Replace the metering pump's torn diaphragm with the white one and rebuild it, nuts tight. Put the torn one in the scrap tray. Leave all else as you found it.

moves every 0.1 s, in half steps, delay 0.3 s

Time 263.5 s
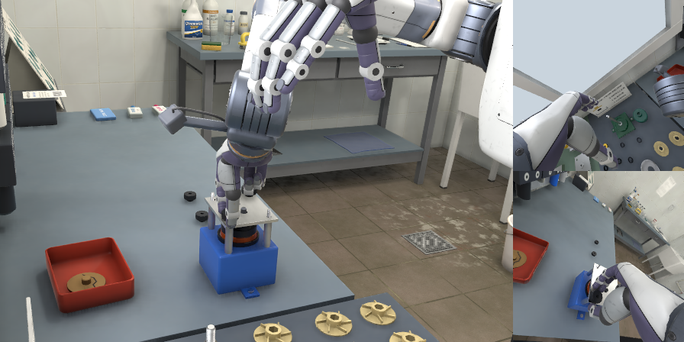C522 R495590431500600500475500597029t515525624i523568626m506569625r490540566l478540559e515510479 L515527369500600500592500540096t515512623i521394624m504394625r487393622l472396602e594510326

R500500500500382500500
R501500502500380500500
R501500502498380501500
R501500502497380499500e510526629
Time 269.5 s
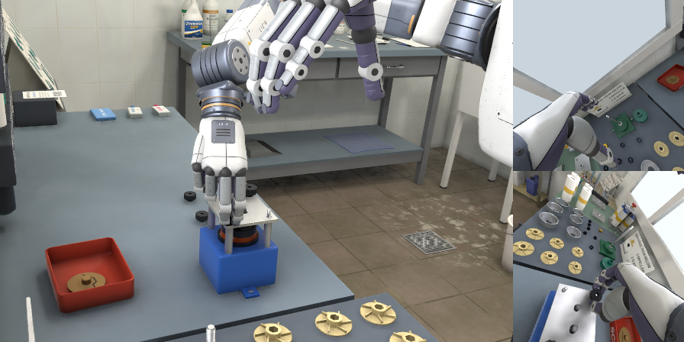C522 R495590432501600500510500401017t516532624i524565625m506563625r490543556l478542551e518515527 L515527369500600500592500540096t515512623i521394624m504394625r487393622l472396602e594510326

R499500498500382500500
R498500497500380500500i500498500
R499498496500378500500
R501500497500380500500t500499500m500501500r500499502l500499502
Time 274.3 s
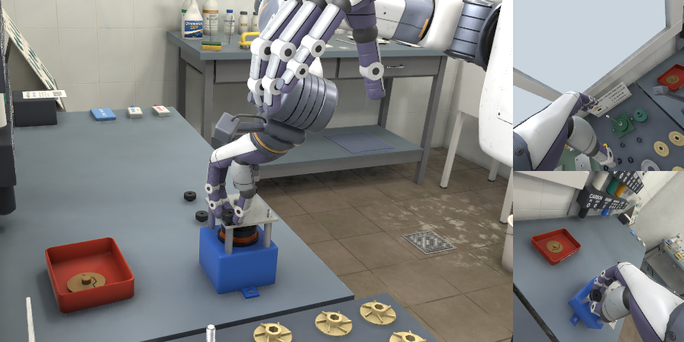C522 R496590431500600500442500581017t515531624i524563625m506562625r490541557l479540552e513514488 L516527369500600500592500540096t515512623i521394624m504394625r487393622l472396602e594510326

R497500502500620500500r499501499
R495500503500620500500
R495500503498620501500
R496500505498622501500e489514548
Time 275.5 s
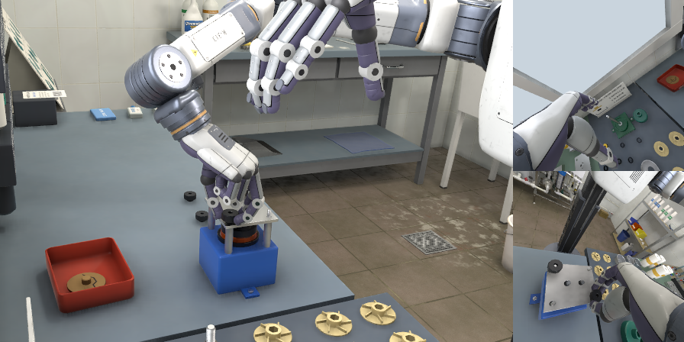C522 R495590432500600501595500469017t514532624i524563625m506563625r490543556l478541551e512521500 L515527369500600500592500540096t515512623i521394624m504394625r487393622l472396602e594510325

R502500503497610502500
R502500503497576502500
R502498503496538501500t504520493i497488496m499489496
R501500502
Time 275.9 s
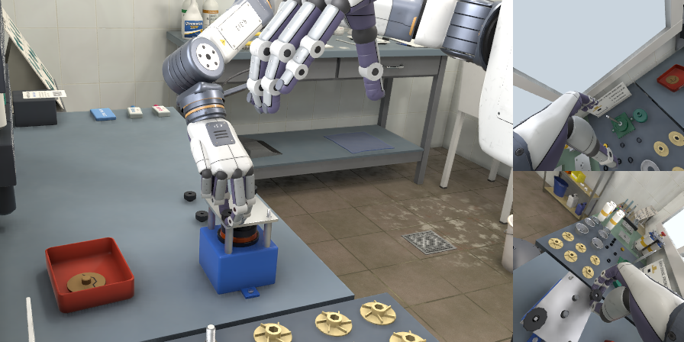C522 R495590432501600502542501409017t515532624i524563626m506564625r490543556l478541551e515515521 L515527369500600500592500540096t515512623i521394624m504394625r487393622l472396602e594510325

hold
hold
R501500502501496502500t502513496i499492498m500494498
R500500500501492502500t500503499i500498499m500498499
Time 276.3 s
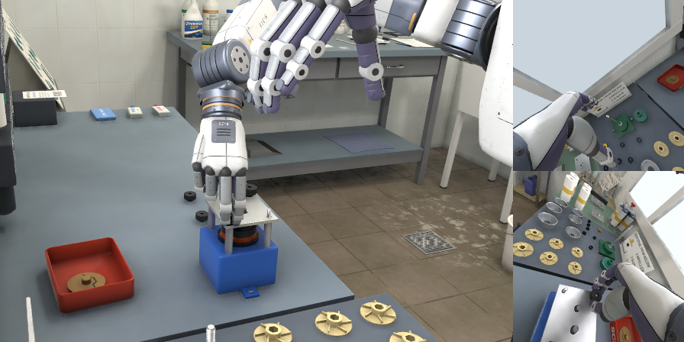C522 R495590432501600500508500400017t516532624i523564626m506563625r490543556l478541551e518509525 L515527369500600500592500540096t515512623i521394624m504394625r487393622l472396602e594510325

R500500500501478502500t500498500i500501500m500501500
R501500502500458500500t500497500i500503500m500504500
R498500501500428500500t500496500i500504500m500505500
R497502499500402500500
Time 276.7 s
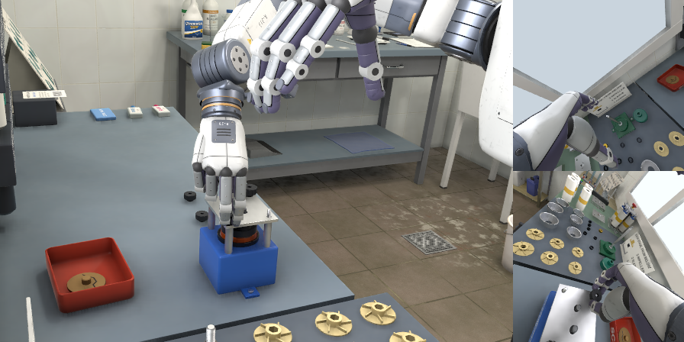C522 R495590432501600500511500401018t516531624i523564626m505563625r490543556l478541551e518510525 L515527369500600500592500540096t515512623i521394624m504394625r487393622l472396602e594510325

R499500498500388500500
R499500498500386500500t499498500r500500503l500499502
R501500497500386500500m501500500r500499504l501498505
R501500497500386500500r500498507l500499504
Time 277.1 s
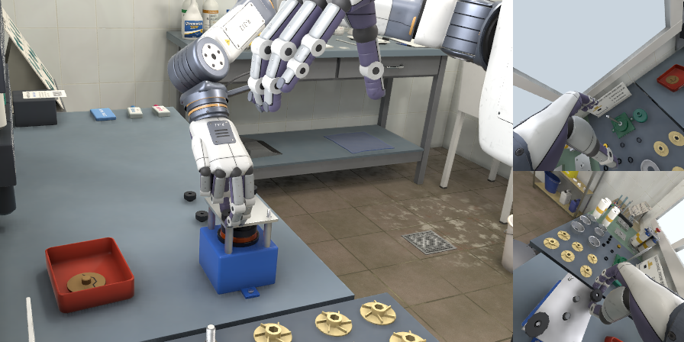C522 R495590432500600500553500415026t516527624i523568626m505568625r490543556l478541551e515518519 L516527370500600500592500540096t515512623i521394624m504394625r487393622l472396602e594510326

R500500500501384502500e499500392
R499498498501386502500r500501503l500500502
R499498498504386502500r500500502
R500500500504384502500r500500502l501500502
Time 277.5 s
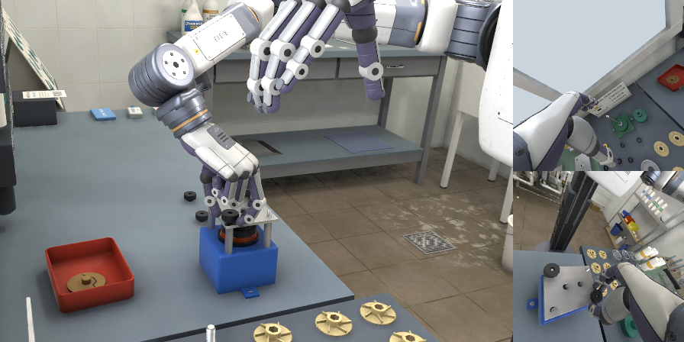C522 R495590432500600499598500478028t515526624i523569626m506569625r490541560l478540555e512523499 L515527369500600500592500540096t515512623i521394624m504394625r487393622l472396602e594510326

R498500501501386502500
R500498500501384502500r500500501l500500502e512458461
R498498501501384502500r500499501l500500501e512446475
R500498500501386502500
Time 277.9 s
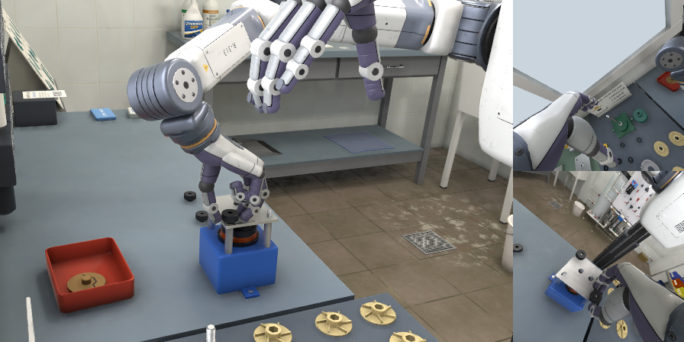C522 R495590431500600500584500554029t515525624i523569626m506569625r490541564l478540557e513522482 L515527369500600500592500540096t515512623i521394624m504394625r487393622l472396602e594510326

R500500500500386500500l501499501
R500500500500388500500e503458522
R501500502500386500500
R501500502500386500500e499466552
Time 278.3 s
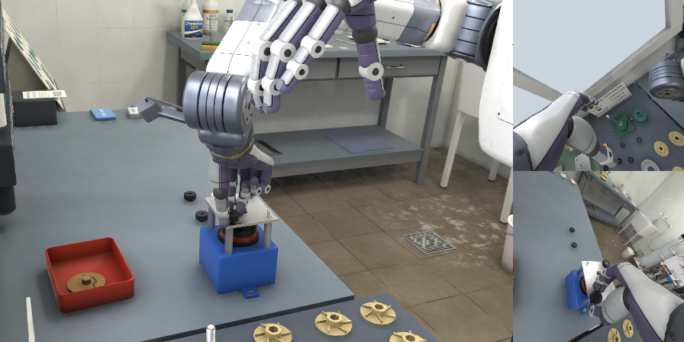C522 R495590432500600500519500598029t515525624i523569626m506569625r490540566l478540559e515513478 L516527369500600500592500540096t515512623i521394624m504394625r487393622l472396602e594510326

R501500502500388500500
R500500500500386500500
R500500500500386500500
R501500502500388500500
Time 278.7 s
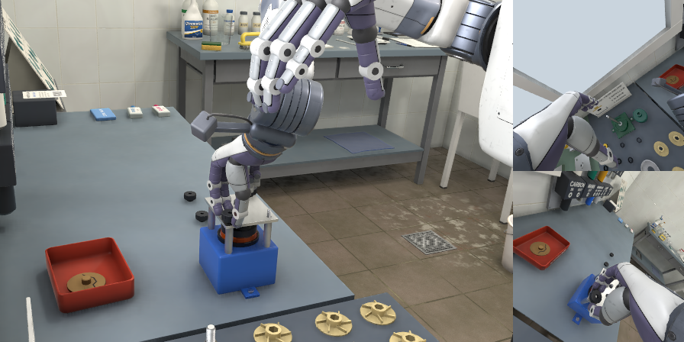C522 R495590432500600500443500582029t515525624i523569626m506569625r490540566l479539560e515506484 L515527369500600500592500540096t515512623i521394624m504394625r487393622l472396602e594510326

R501500502500388500500e506500605
R501500502500386500500e507528621
R499500503497388499500
R497500502497394499500
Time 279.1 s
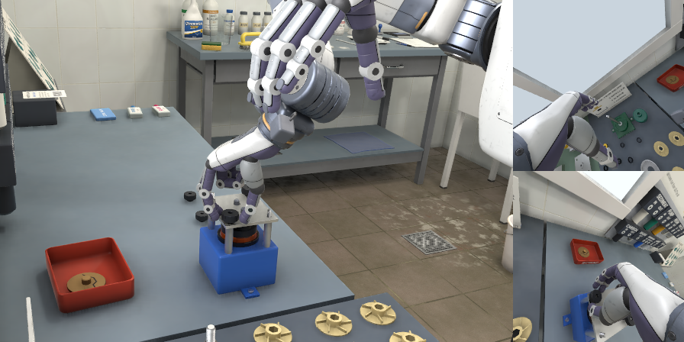C522 R495590432500600500402500517029t515525624i523569626m506569625r490540566l479539560e515502500 L515527369500600500592500540096t515512623i521394624m504394625r487393622l472396602e594510326

R494498502498430501500
R496498501498472501500
hold
R499500498
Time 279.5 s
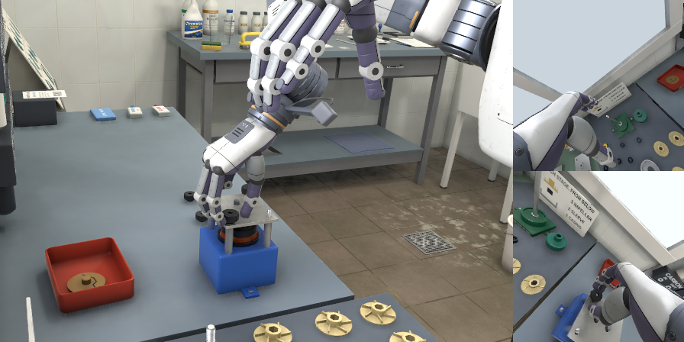C522 R496590432501600500418501442029t515525624i523569626m506569625r490540566l479539560e518505521 L515527370500600500592500540096t515512623i521394624m504394625r487393622l472396602e594510326

hold
Rt500503501i500494500m500495500
R501502502500504500500e498510504
Rt500504500i500494500m500495500e497518507
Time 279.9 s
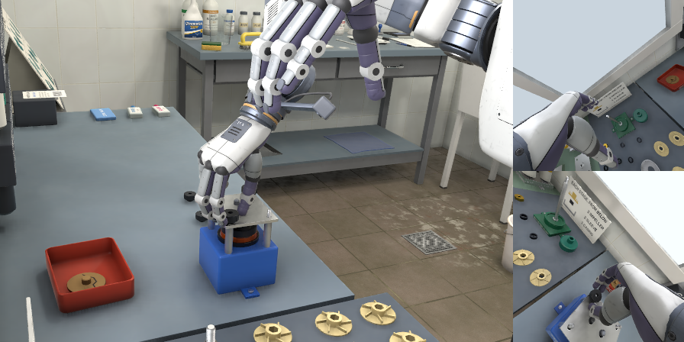C522 R495590432500600500426500433029t515525624i523569626m506569625r490540566l479539560e519505524 L516527369500600500592500540096t515512623i521394624m504394625r487393622l472396602e594510326

R502502499500504500500t500505500i500499500m500495500
R500500500500514500500t500505500i500499499m500500499e496514498
R503500501500528500500t500501499i500496499m500499499
R502500499500554500500t501509497i499492498m500495498r500501499l500500499
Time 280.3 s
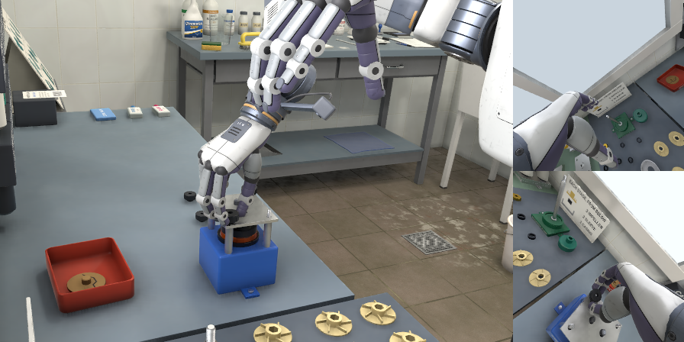C522 R495590432500600500425500434022t515528625i524565626m506564625r490540566l479539560e518507524 L515527369500600500592500540096t515512623i521394624m504394625r487393622l472396602e594510326

R499500498500580500500t502515495i498488497m499490497r500500497l501500497
R499500498502600499500t502520493i498487496m499488496
R499500498500604500500t503521493i498487496r500500497l501501497e483502403
R501500497500608500500t502515495i499491497m500494497r500500497l501500497
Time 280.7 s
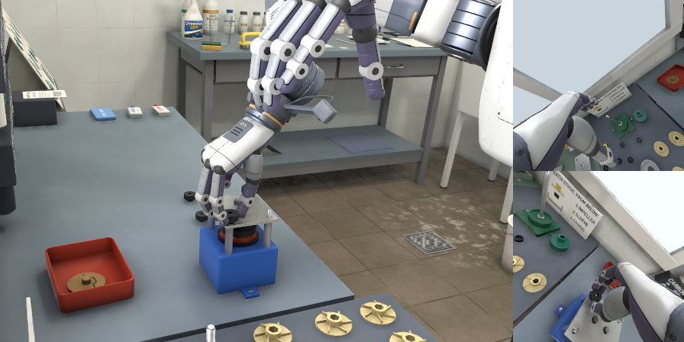C522 R496590432500600500413500450019t515531624i524564626m506564625r490540566l479539559e517509522 L515527370500600500592500540096t515512623i521394624m504394625r487393622l472396602e594510326

R499500498500608500500t502517494i498491497m500493497r500500497l500500498
R499500498502606499500t503520493i498490496m500491496r500500497l500500498e498506407
R499500498502606499500t503522492i498489496m500490496r500501497l500500498
R499500498503606501500l500501498e504512427
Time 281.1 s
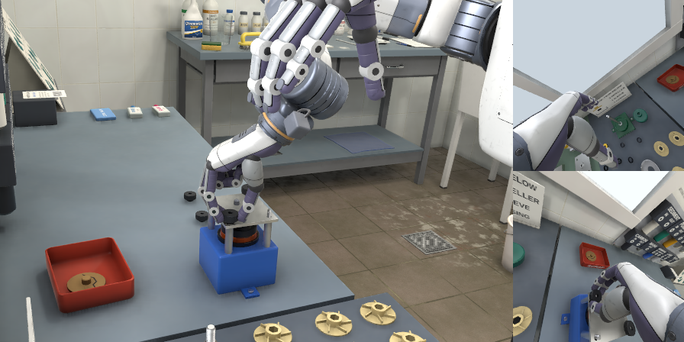C522 R495590432500600499402500519017t515531624i524562625m506562625r490540562l479539556e513511504 L516527369500600500592500540096t515512623i521394624m504394625r487393622l472396602e594510326

R497500499500606500500r500501498l500501498e508504429
R497500499500606500500t504521493r500501498e510498440
R496500501500606500500e511496452
R496500501500608500500r500501499l500501499
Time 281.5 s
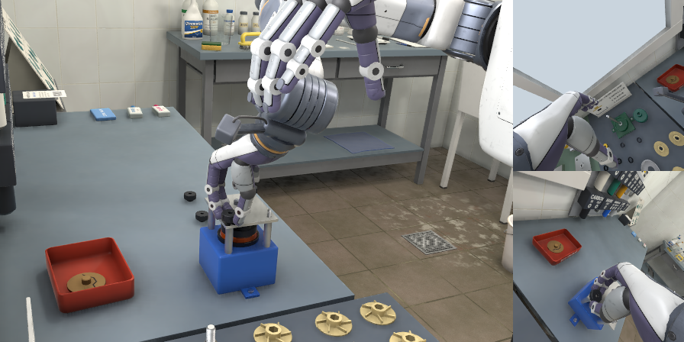C522 R496590431500600500440500580016t514531624i525562625m506562625r490540558l479540553e513513488 L516527369500600500592500540096t515512623i521394624m504394625r487393622l472396602e594510326

R496500501500608500500
R496500501498606501500
R497500502498606501500r499501499l500501500e494522509
R497500502500584500500
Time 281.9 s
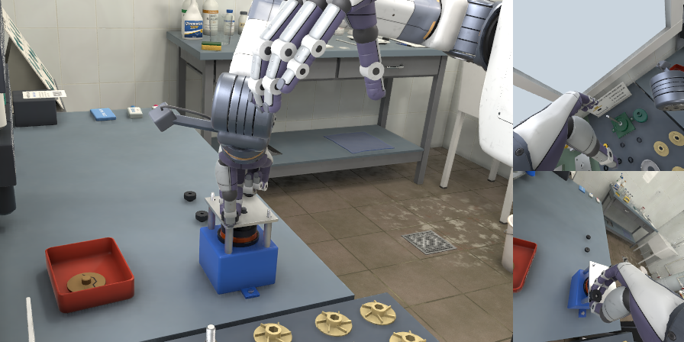C522 R495590431500600500510500599016t514531624i525562625m506562625r490541557l478541551e515514478 L516527369500600500592500540096t515512623i521394624m504394625r487393622l472396602e594510326

R497500502500546500500
R497500502
Rt505518494i497490497m500491496r500501500
Rt506520493i497489497m500490496
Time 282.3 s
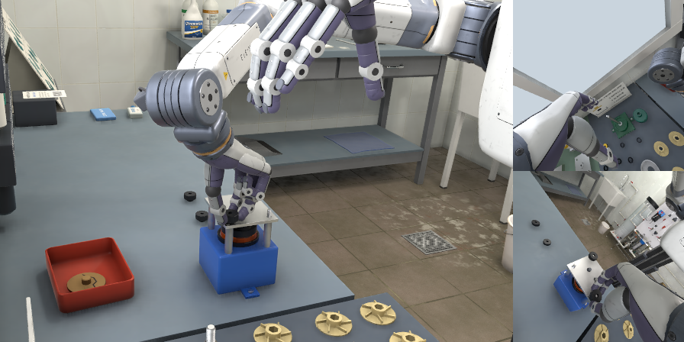C522 R495590431500600501571499570016t514531624i525562625m506562625r490542556l478542551e514519478 L515527369500600500592500540096t515512623i521394624m504394625r487393622l472396602e594510326

Rt506526490i497486495m499487494
R497500502500508500500t507536483i497480492m499482491
R497500502498518501500
R497500502498530501500t507537482i496479492m499481491
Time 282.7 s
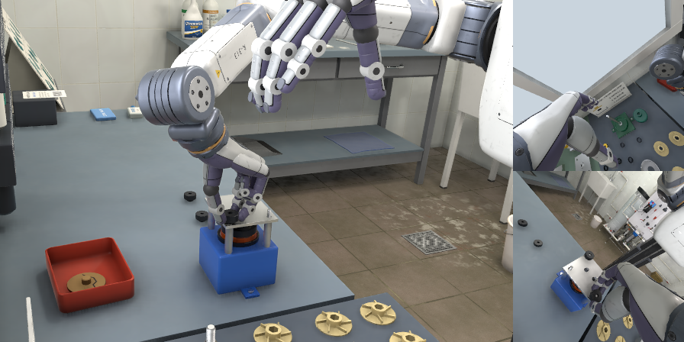C522 R495590431500600500575500566017t514531624i524562625m506562625r490543556l478542551e514519479 L516527369500600500592500540096t515512623i521394624m504394625r487393622l472396602e594510326

R497500502500536500500t507536483
R497500502500540500500t507534484i496481493m500482492
R497500502500540500500t507532486i497482493m502485493
R498500504498542501500t507528488i497483493m502488494
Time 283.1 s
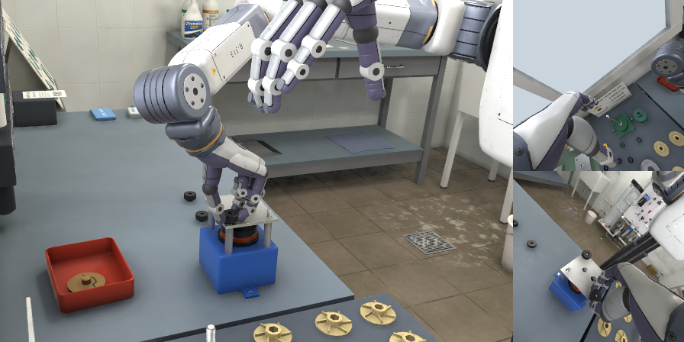C522 R495590431500600500582500557015t514532624i525561625m505562625r490543556l478542551e513520481 L516527369500600500592500540096t515512623i521394624m504394625r487393622l472396602e594510326

R496500505498542501500t507525490i497484494m500489494
R496500505500542500500t506522492i497486495m500490495
R498500504500540500500t506521493m500490496
R498500504500540500500t507520493i496487495
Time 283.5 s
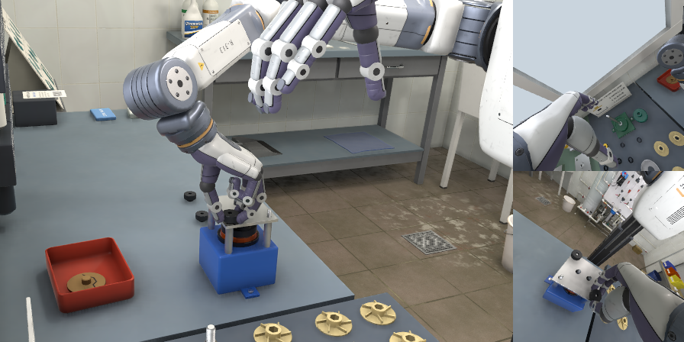C522 R495590431500600500595500532015t514532624i525562626m505561625r490543556l478542551e513521485 L516527369500600500592500540096t515512623i521394624m504394625r487393622l472396602e594510326

R498500504498540501500t508521493
R498500504499532503500t509522492i497486495m501488495
R499500503501522502500t510526490i497484494m500486494
R498500501500516500500t510528489m500485493
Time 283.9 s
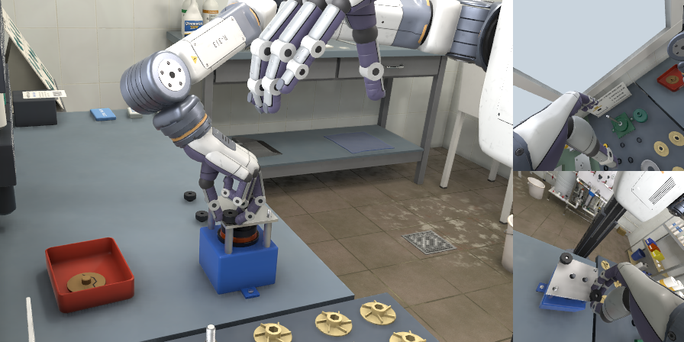C522 R495590431501600501600499505016t513532624i525562626m505562625r490543556l478542551e512521491 L516527369500600500592500540096t515512623i521394624m504394625r487393622l472396602e594510326

R498500504500514500500i496484494
R498500504498514501500m500486494
R498500504498514501500
R498500504500514500500t511526490
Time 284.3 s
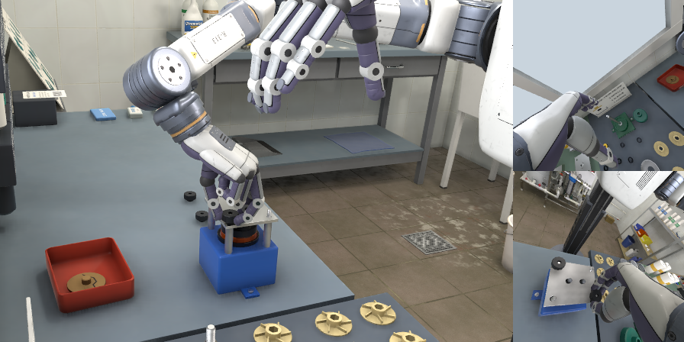C522 R495590431500600501599500487015t513532624i525562626m505562625r490543556l478542551e512521495 L515527369500600500592500540096t515512623i521394624m504394625r487393622l472396602e594510326

R500500500500496500500
hold
hold
Rt512527489m500487494
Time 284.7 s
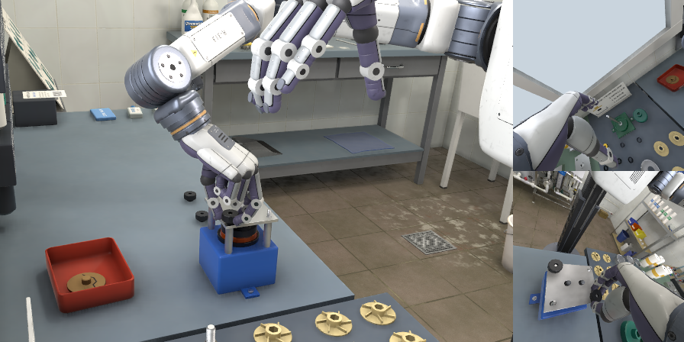C522 R495590432500600500598500478015t512532624i525561626m505562625r490543556l478542551e512521498 L516527369500600500592500540096t515512623i521394624m504394625r487393622l472396602e594510326

hold
Rt507515495i498491497m500492497
R498500501500498500500t500501500i500499500m500499500
Rt499498500i500502500m500502500
R498500501500498500500t500496500i500504500m500504500
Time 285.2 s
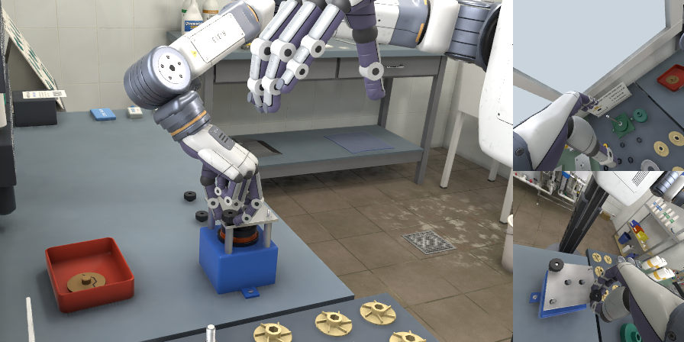C522 R495590432500600500598500483016t513531624i525562626m505562625r490543556l478542551e512521497 L515527369500600500592500540096t515512623i521394624m504394625r487393622l472396602e594510326

R500496500500498500500t501492500i499508500m500508500r500499502l500499501
R500486500t502493500i499508499m501508499r500498503l501498503
R499472506500488500500t502496500i499505499m501504499r500498506l501498506
R497462517500468500500i499501500m501500500r500500504l501499503
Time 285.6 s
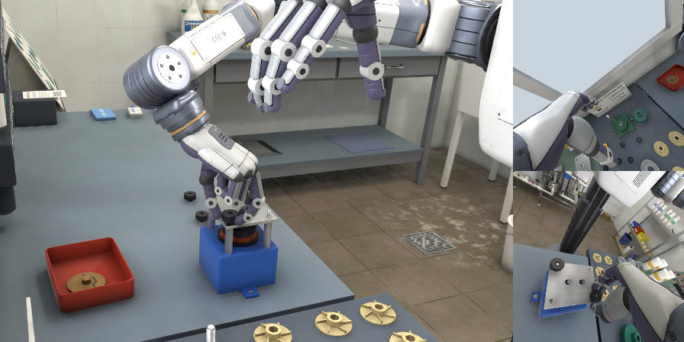C522 R495590432500600500599500484023t512528624i525565626m505566626r490543556l478542551e512521496 L516527369500600500592500540096t515512623i521394624m504394625r487393622l472396602e594510326

R491462537500442500500t501501500r500500503l500500502
R484474562500418500500r500500502l500500502
R480488581501404502500i500499500r500500502
R477496591501396502500r500500502e502472518
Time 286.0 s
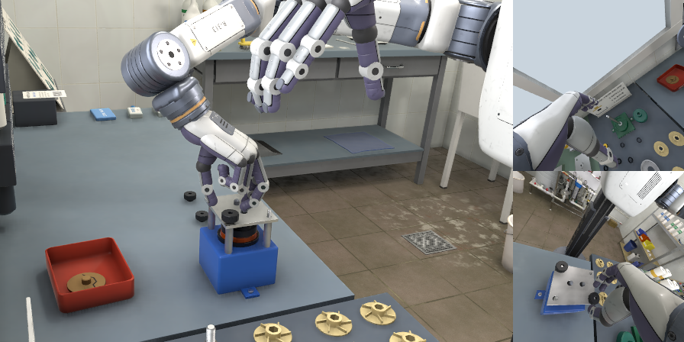C522 R494584434500600500600500499034t514523624i524571625m506571625r490542562l478540556e512519496 L515527369500600500592500540096t515512623i521394624m504394625r487393622l472396602e594510326

R477500591502396499500r500500502l501500501e507456524
R476500593502394499500e509454542
R478502592503394501500r500499501l500500501e512460560
R478506592503396501500r500499501l500499501e515470579
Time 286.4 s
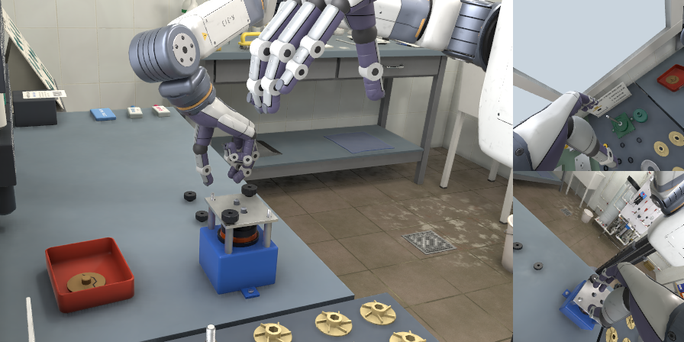C522 R490582450499600500579501561032t515523624i523570626m506570625r490541564l478540558e512515497 L515527369500600500592500540096t515512623i521394624m504394625r487393622l472396602e594510326

R478516592502394499500
R477528588500394500500
R480544581500394500500
R484560569500394500500e533536613
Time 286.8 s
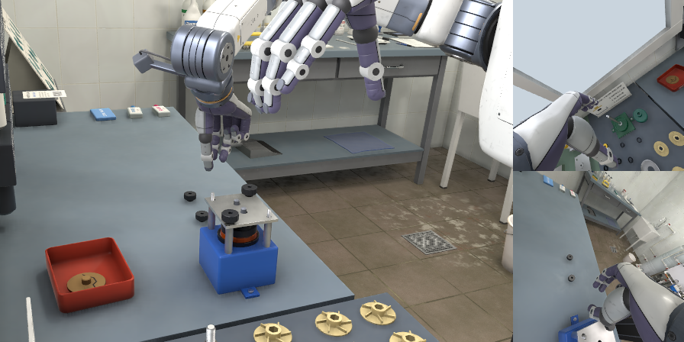C522 R486582468500600500518500598032t515523624i524570626m506570625r490540566l478539559e515507508 L516527369500600500592500540096t515512623i521394624m504394625r487393622l472396602e594510326

R488572554500394500500e540576623
R491584540500396500500e546588614
R493584529499402503500e551576596
R497580517499410503500
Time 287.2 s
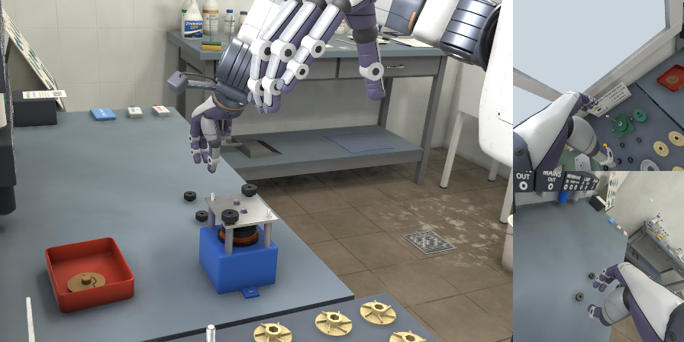C522 R482592483500600500447500585032t515523624i524570625m506570625r490540566l478539559e520508530 L516527369500600500592500540096t515512623i521394624m504394625r487393622l472396602e594510326

R500564507498426501500e540542555
R501546502498452501500e525528534
R500528500498474501500e513518520
hold
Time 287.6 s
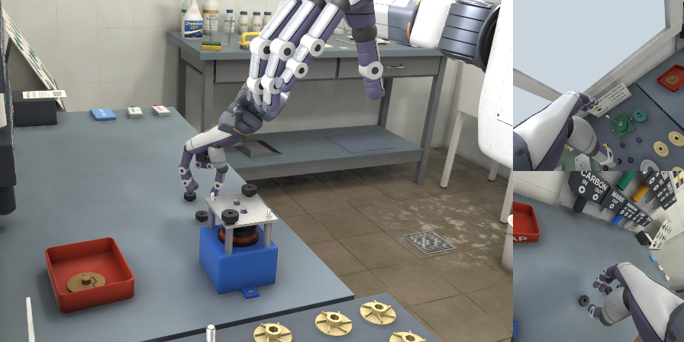C522 R480608489500600501406500534032t515523624i524570625m506570625r490540566l478539559e529523549 L515527370500600500592500540096t515512623i521394624m504394625r487393622l472396602e594510326

hold
hold
hold
R501508502
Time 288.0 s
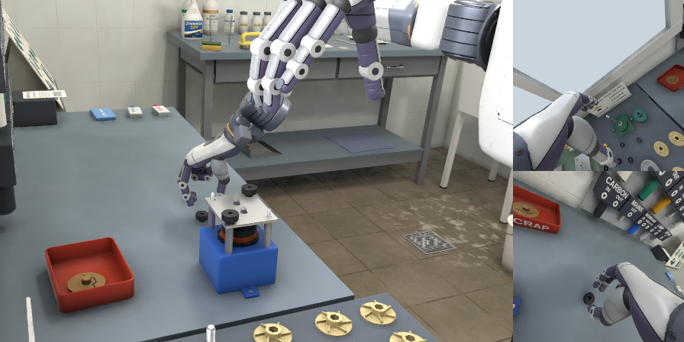C522 R480613489500600500402500518032t515523624i524570625m506570625r490540566l478539559e533527554 L515527369500600500592500540096t515512623i521394624m504394625r487393622l472396602e594510326

R499516503
R498528501
R500534500
R502530499
R500522500
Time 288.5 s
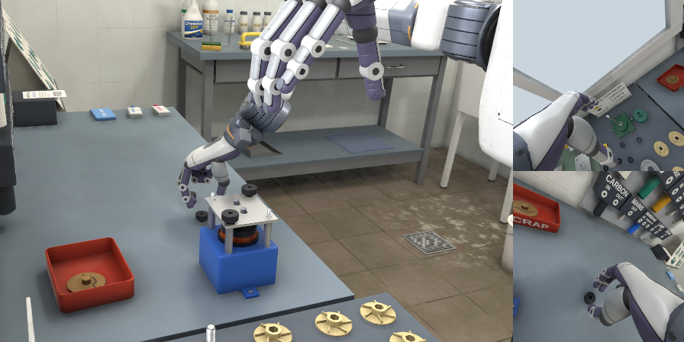C522 R480615489499600500402499518032t515523624i524570625m506570625r490540566l478539559e533527554 L516527369500600500592500540096t515512623i521394624m504394625r487393622l472396602e594510326

R500510500
R500504500
hold
hold
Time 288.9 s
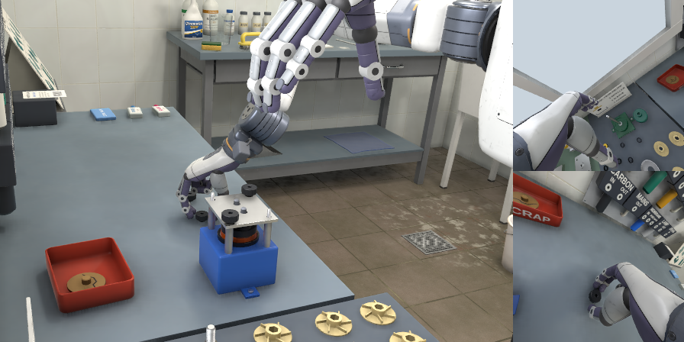C522 R480620489500600500402500518032t515523624i524570625m506570625r490540566l478539559e531529552 L515527369500600500592500540096t515512623i521394624m504394625r487393622l472396602e594510326

Rt500510500i500489500m500490500
Rt501505499i500497499m500497499
Rt500503500i500496500m500496500
Rt500502499i500497499m500498499
Rt501510498i499492499m500493499r500500498l501501499
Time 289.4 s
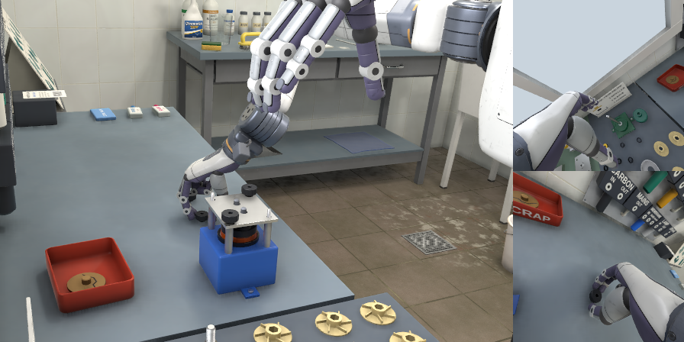C522 R480620489499600500402500518022t515528624i524565626m506565626r490540566l478539559e531530552 L515527369500600500592500540096t515512623i521394624m504394625r487393622l472396602e594510326

Rt502519494i499489497m500490496r500500497l501500497
R500494500t502521493i498489497m500490496l501500497
R500484500500498500500t502521493i498489496r500500497l501500497
R502464499500494500500r500500497
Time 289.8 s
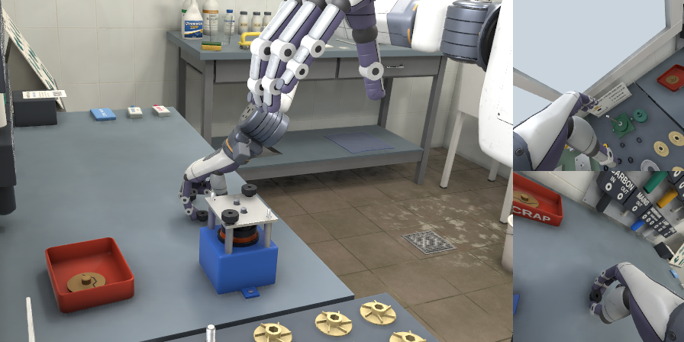C522 R480620489499600500402500518018t515530624i524563625m506563625r490540565l479539559e531530552 L515527369500600500592500540096t515512623i521394624m504394625r487393622l472396602e594510326

R502442499500486500500l500500498
R503420493500478500500t503521493r500500497l500500498
R507404488500470500500
R513400477500468500500r500501497l500501498
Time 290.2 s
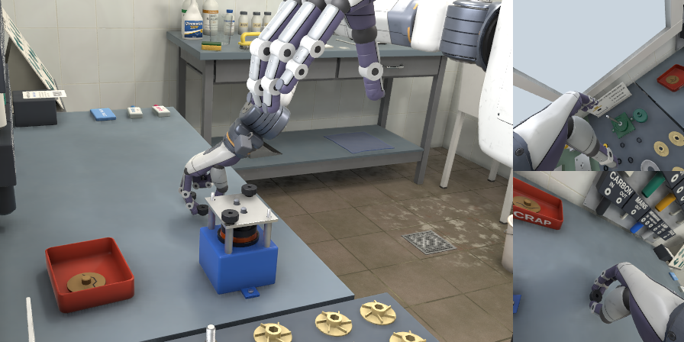C522 R480616489499600500401500516017t514531624i524562625m507562625r490540561l479539555e532529553 L515527369500600500592500540096t515512623i521394624m504394625r487393622l472396602e594510326

R520402465500468500500
R528412449502468499500e507474507
R538428435501468497500r500501499l500501499e493472493
R545446421499466498500e480472477
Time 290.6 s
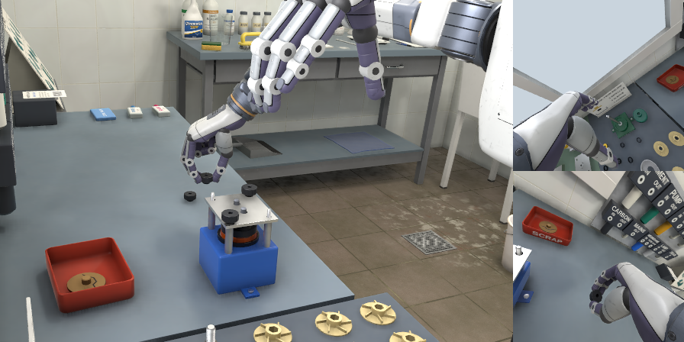C522 R482597486499600500400499496017t514531624i524562625m507562625r490541558l479540553e539524560 L516527370500600500592500540096t515512623i521394624m504394625r487393622l472396602e594510326

R551468412500466500500
R554484408500468500500r499501499l500501499
R554494405500468500500
R554500405499468498500
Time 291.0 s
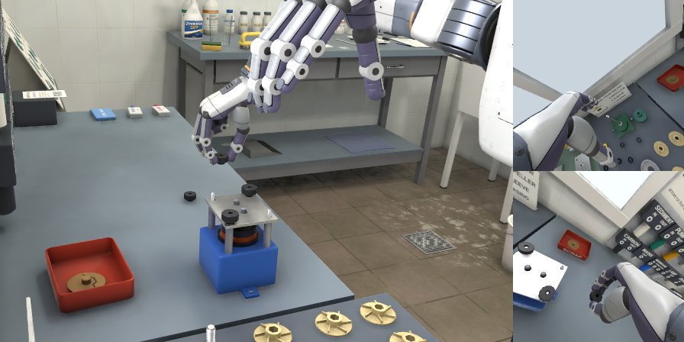C522 R490583472500600500404500473017t514531624i524562625m507562625r490542557l478541552e538519559 L516527369500600500592500540096t515512623i521394624m504394625r487393622l472396602e594510326

R554500405499466498500e455480434
R551502412499468498500
R548506421500472500500
R536514442500480500500
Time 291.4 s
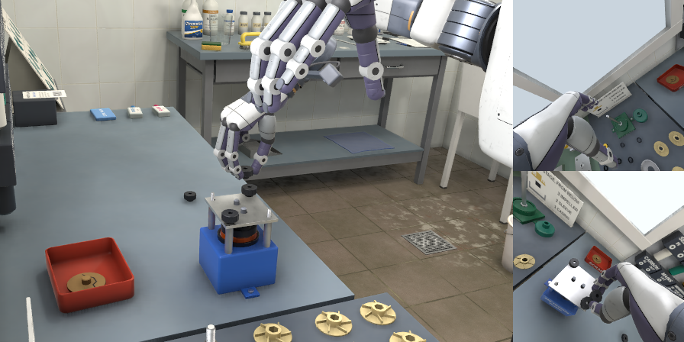C522 R501582453500600500412500452017t514531624i524562625m507562625r490542556l478542551e529516549 L515527369500600500592500540096t515512623i521394624m504394625r487393622l472396602e594510326

R517518469500488500500
R505518489497494499500
hold
hold
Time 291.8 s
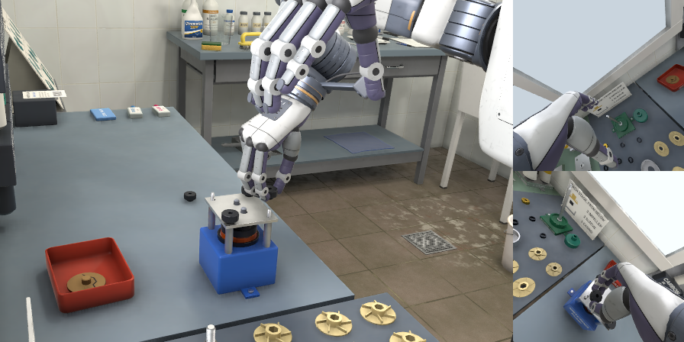C522 R510584439500600501422500437017t514531624i524562625m507562625r490542556l478542551e522513536 L516527369500600500592500540096t515512623i521394624m504394625r487393622l472396602e594510326

hold
hold
R499506498
R499512498t504521493r500501500
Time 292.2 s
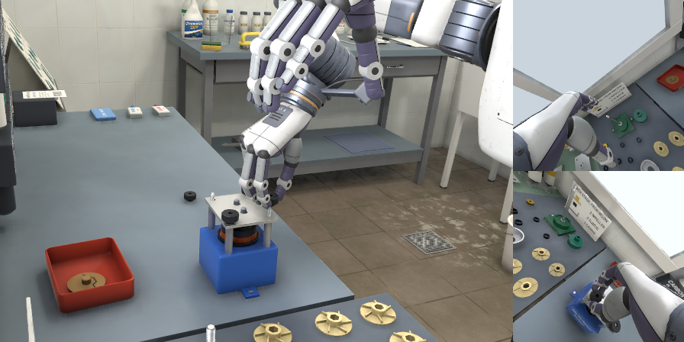C522 R510585438500600499423500436017t514531624i524562625m507562625r490542556l478542551e521515535 L515527370500600500592500540096t515512623i521394624m504394625r487393622l472396602e594510326

R499516498
R500516500
R500514500
R500512500
